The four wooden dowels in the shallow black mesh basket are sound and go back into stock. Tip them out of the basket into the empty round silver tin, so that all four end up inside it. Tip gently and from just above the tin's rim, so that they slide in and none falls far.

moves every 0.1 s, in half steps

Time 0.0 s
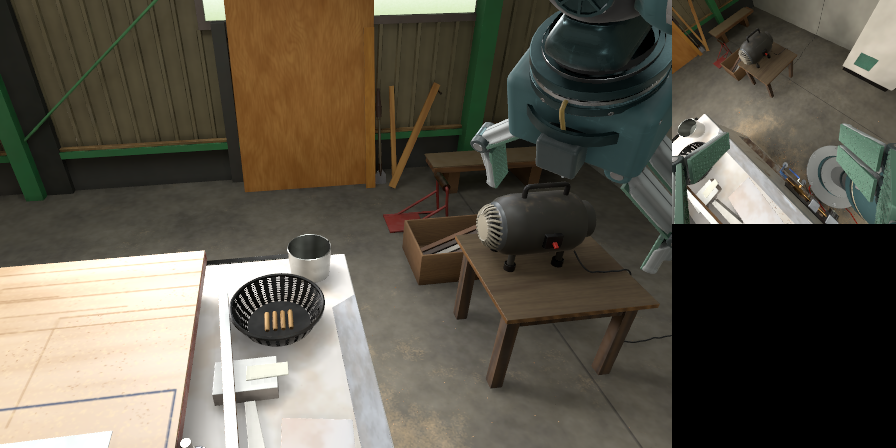C533 R565562362532585543572508431164e644435226

hold
R496504504501498501500
R490512513507494504496
R482522522513488507500
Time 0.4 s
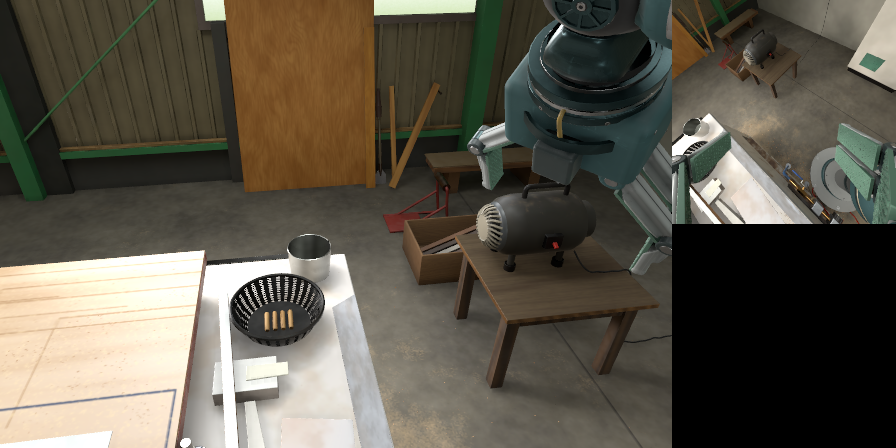C533 R563564364529584547574511434160e644435226

R474530530516482512490
R464538541517478516500
R459542546516474521483
R452548554515470522500
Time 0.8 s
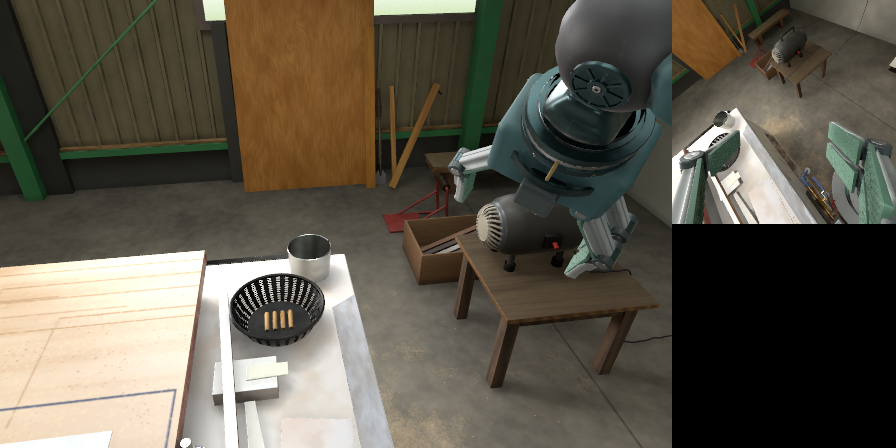C533 R555573374510580559582527449133e641434227

R448554561512468522474
R444554565509470520500
R447552562506472514500
R448552561505474510482
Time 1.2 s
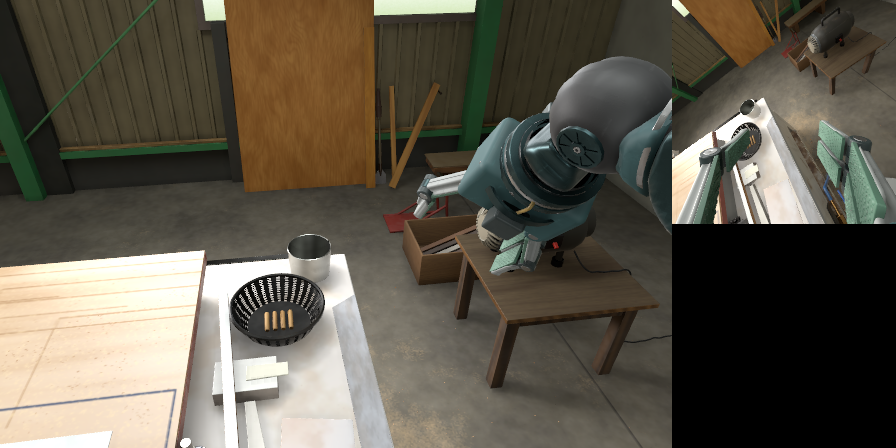C533 R543586388488576564587540470109e625430240

R449550562502476507500
R451550561500478503482
R451550561500480500500
R449552560500480500500
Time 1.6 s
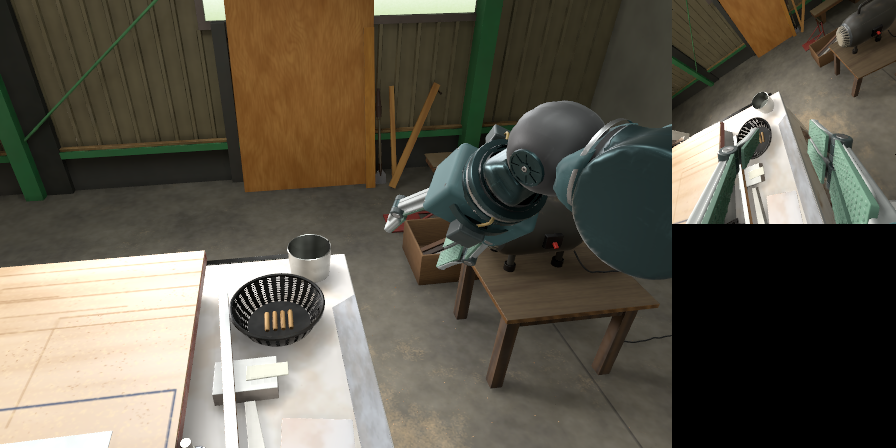C533 R532597401476574563590542485083e608428264

R448552561500480497500
R449554560498480496500
R449558562500478494500
R449558562501478496500
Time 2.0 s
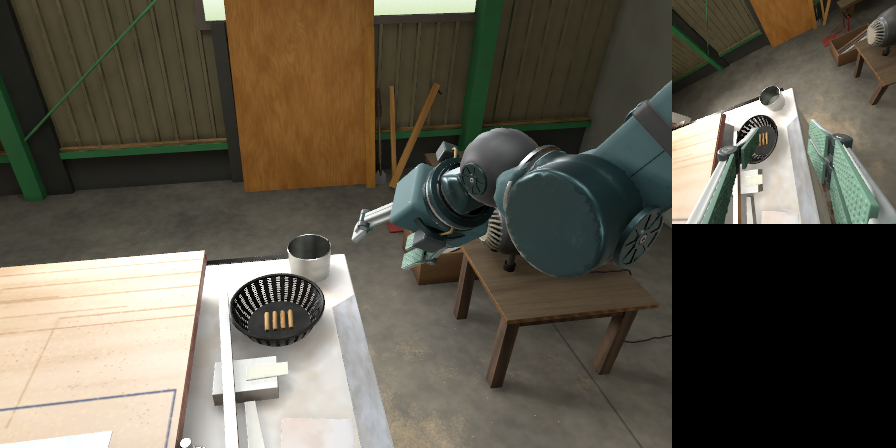C533 R521610415468574560592539501083e593433289

R447562560501478496500
R448568558501476493500
R449570554501476493500
R453570547501476493500
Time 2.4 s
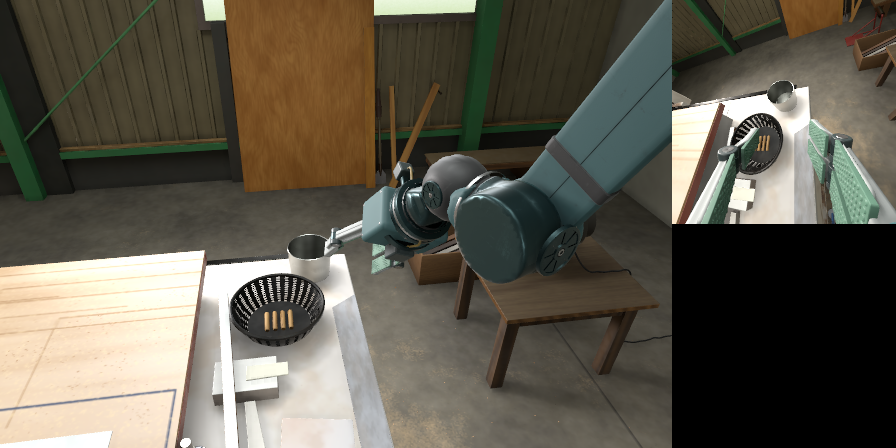C533 R509625427461574555592535518083e580443313

R463562534503480494500
R474548522501486496500
R487528507500492497500
R496510504
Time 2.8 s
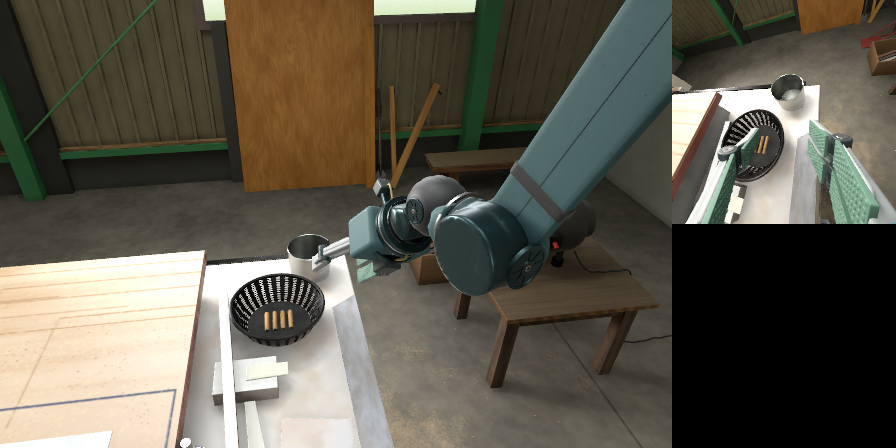C533 R504635432458574553591532527083e573451326

R500500500
hold
hold
R492512500500500500495
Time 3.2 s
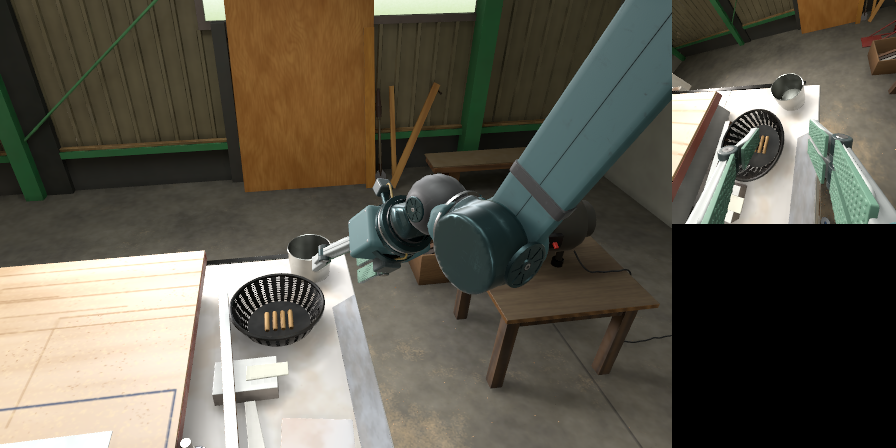C533 R504635431458574553591532527083e573451326

R482528499500500500478
R472546504
R468558508499500499466
R466566512
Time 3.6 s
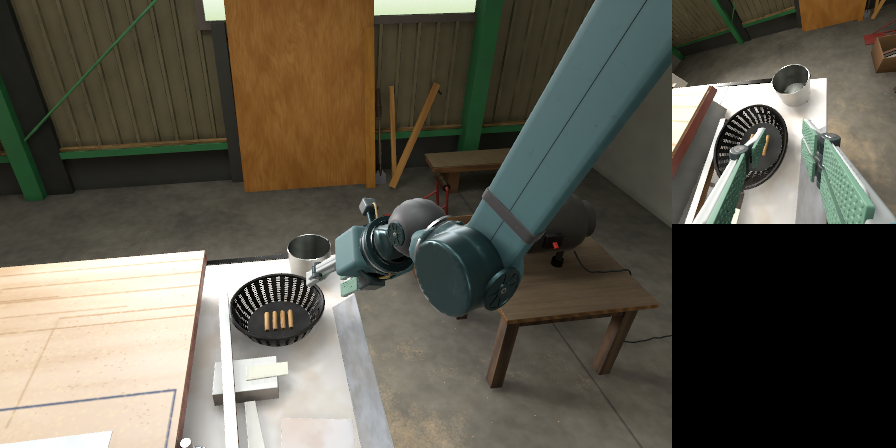C533 R498646433458574553591532527050e566458334

R471562514497500500487
R479552513
R485542513499498499482
R490528507
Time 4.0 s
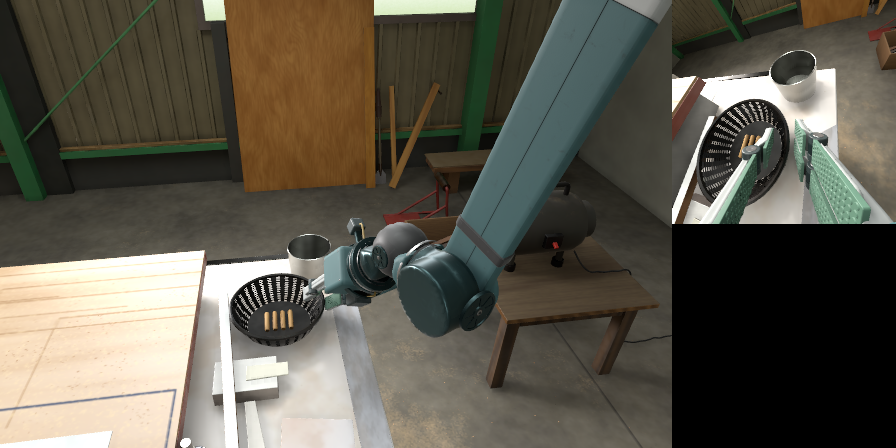C533 R493657436458574553591532528029e558468343

R493518504
R497508500
R499504501
hold
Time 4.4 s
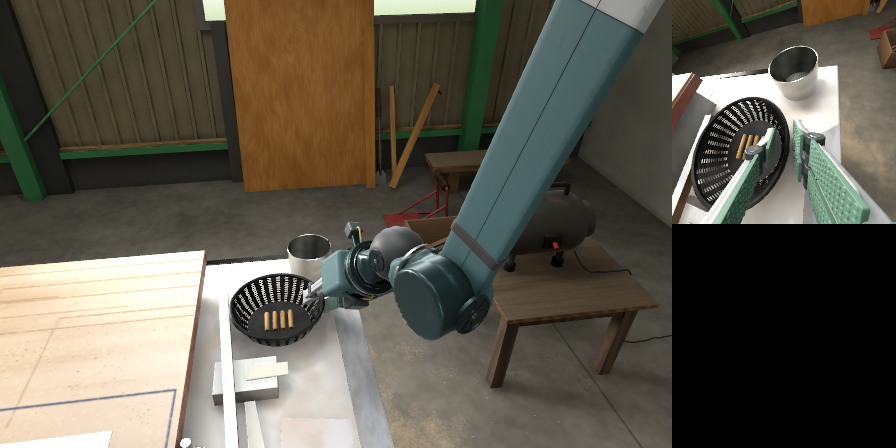C533 R493658436458574552591532528029e557470345

R500500500500500500471
hold
hold
hold
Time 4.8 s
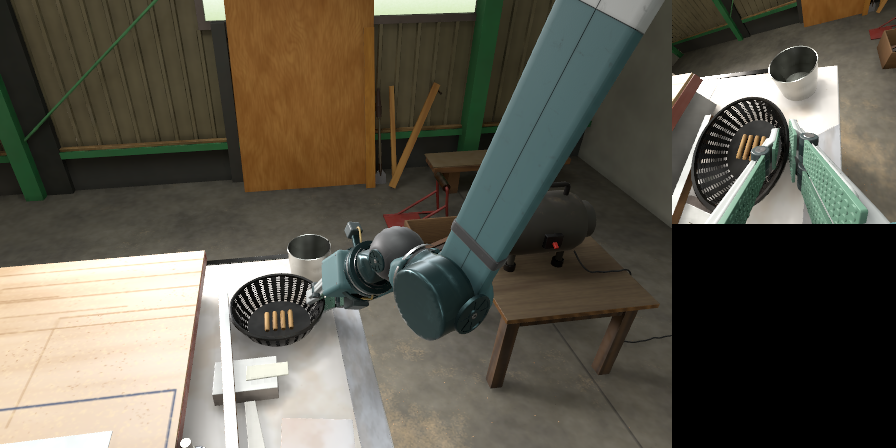C533 R493658436458574552591532528006e557470345

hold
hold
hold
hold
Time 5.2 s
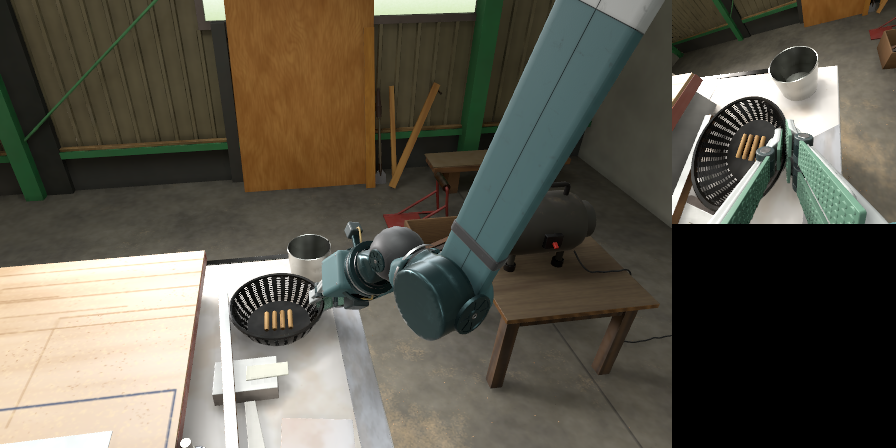C533 R493658436458574552591532528004e557470345

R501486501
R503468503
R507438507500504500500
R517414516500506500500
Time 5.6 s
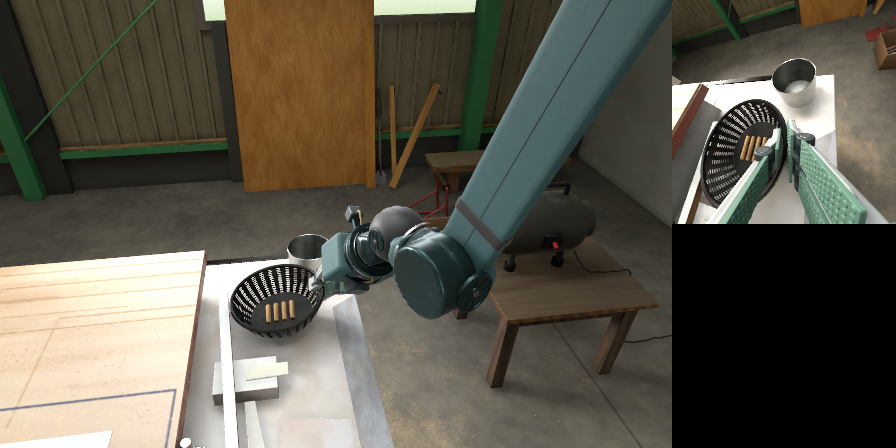C533 R494648437460575552592531526009e561464339

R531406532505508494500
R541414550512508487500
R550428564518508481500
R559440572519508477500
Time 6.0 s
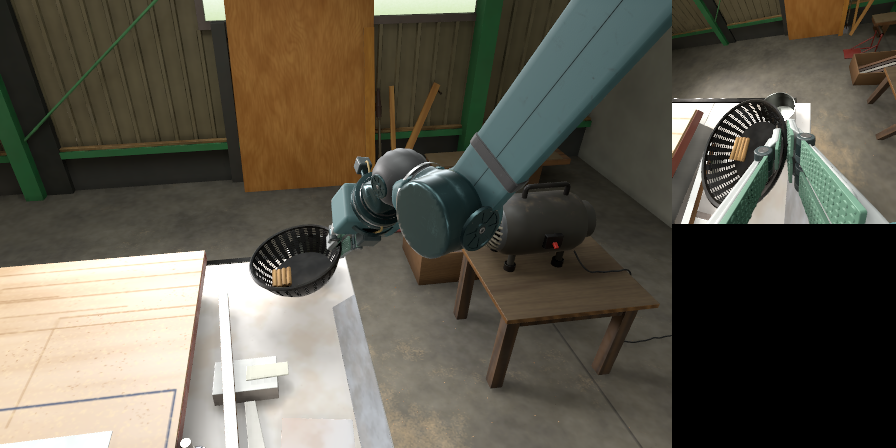C533 R504630449472576558596518523009e570453328

R560452579519508474500
R562460583519508471500
R563468587519506471500
R563472587519506471500
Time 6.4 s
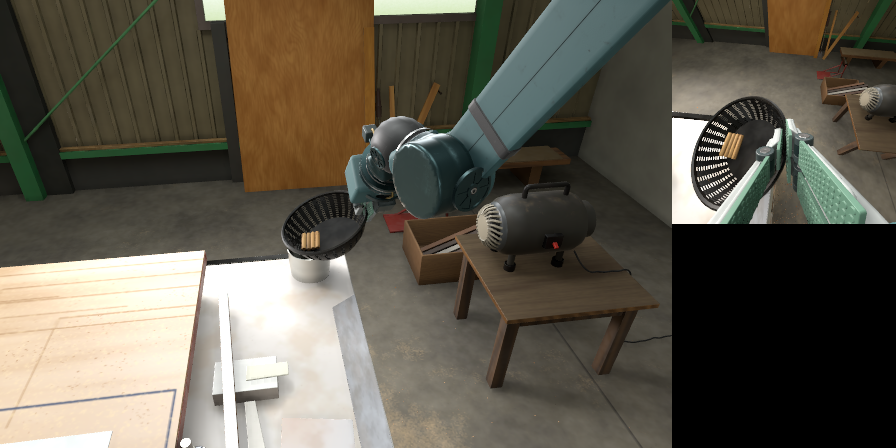C533 R517622467490573567598495520004e573452328

R562476586518506473500
R556482580516506474500
R547488567514506480500
R531492546511504486500
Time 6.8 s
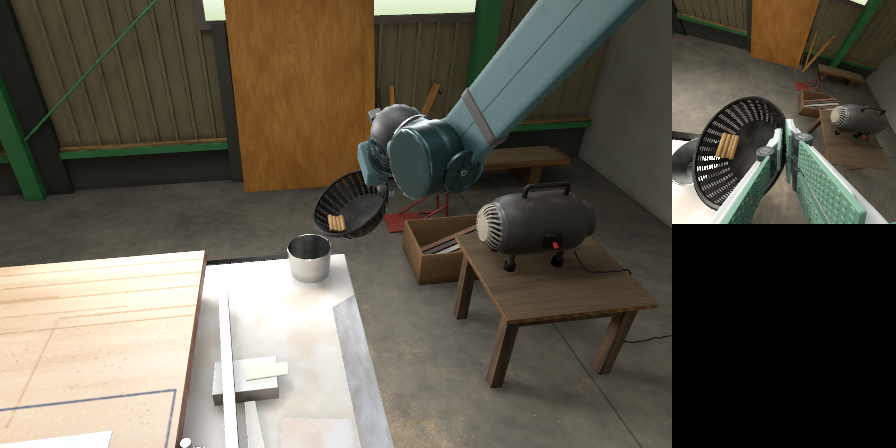C533 R528618483503568573596478516003e573455333

R515496522
R504500507
hold
hold
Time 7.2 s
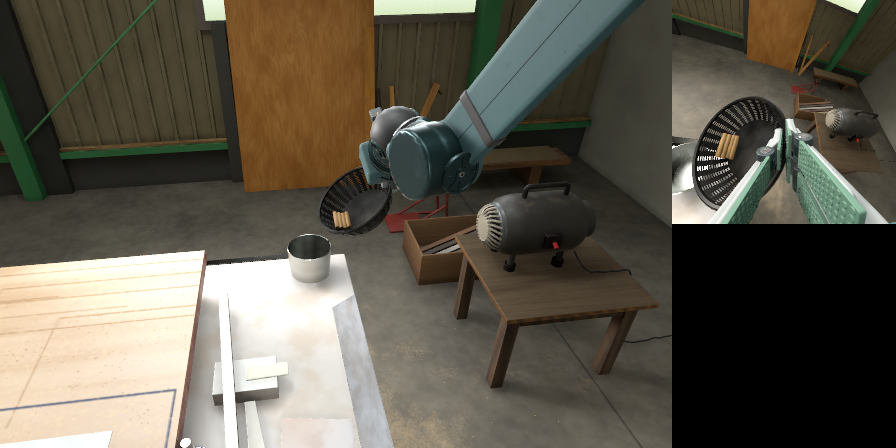C533 R529618485505566575596475515003e573456335

R491498497503500494500
R484492493505500486500
R476488491508502480500
R470486491511504474500
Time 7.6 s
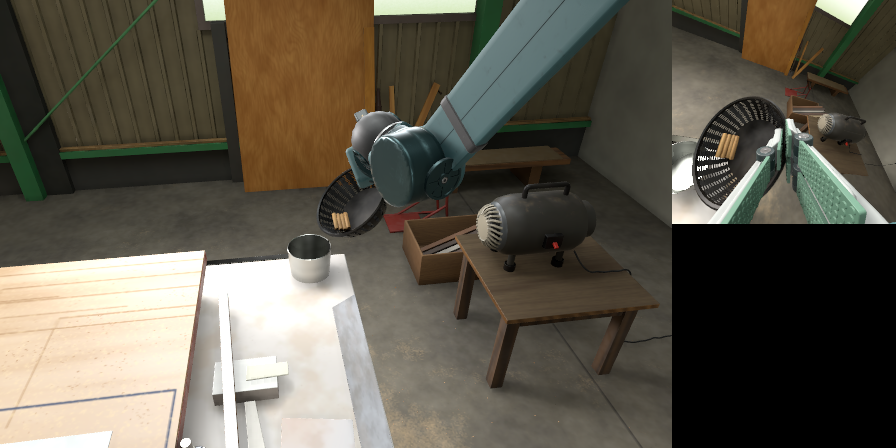C533 R526616483513562578592464514003e569457334

R463486490512504473500
R461486488512502473500
R463488487511502474500
R464490485511502477500
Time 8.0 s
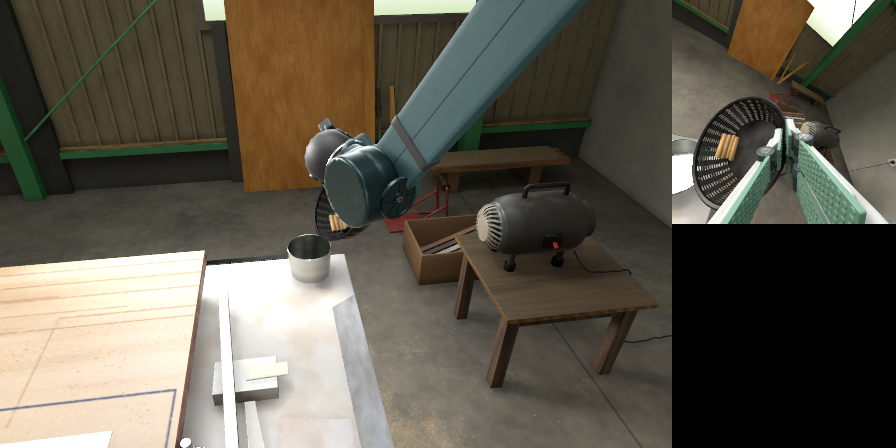C533 R517613480526551582583445509003e559461334

R470494488511502480500
R474496489508502483500
R477496492507500484500
R480494492507500484500
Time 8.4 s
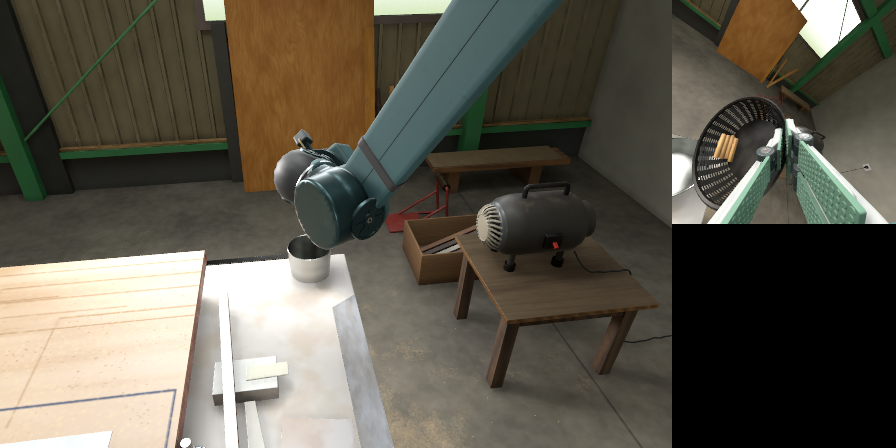C533 R512612478532542585575434504003e551466335

R481492491505500486500
R479492491505502486500
R480492492507502484500
R479494491507502484500
